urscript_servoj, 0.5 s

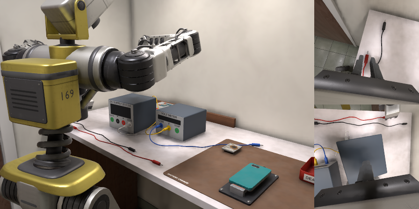R joints 102 12 -99 73 -62 77 68, 475 36 190, -12 29 -95, 20 95 26, 0. L joints 99 46 -125 130 -112 94 159, 327 272 48, 9 50 -86, 95 -29 -7, 21. Torso joints 382. Base. Camera -564 -571 435, 87 41 -26, 43 -90 0
servoj([1.7870, 0.2022, -1.7283, 1.2692, -1.0762, 1.3421, 1.1922]) # right
rq_move(255) # right
servoj([1.7200, 0.7956, -2.1791, 2.2615, -1.9509, 1.6356, 2.7726]) # left
rq_move(206) # left
set_torso([0.382])
set_base([0.000, 0.000, 0.0000])

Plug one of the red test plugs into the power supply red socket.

servoj([1.7853, 0.2025, -1.7293, 1.2701, -1.0774, 1.3401, 1.1922]) # right
servoj([1.5892, 0.7910, -2.1530, 2.2063, -2.0490, 1.6294, 2.7778]) # left
set_torso([0.383])
set_base([0.000, 0.000, -0.0003])
